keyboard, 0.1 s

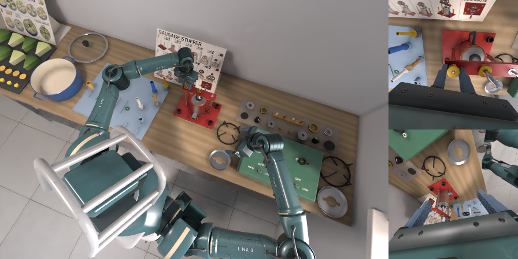R 191 755 239, -27 91 32, -62 10 -78, 110. L -26 847 567, 0 100 -1, 85 -1 -52, 28. Base. Camera 1081, 2 93 36, 100 -2 0

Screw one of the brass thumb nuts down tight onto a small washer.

L> e10 x28
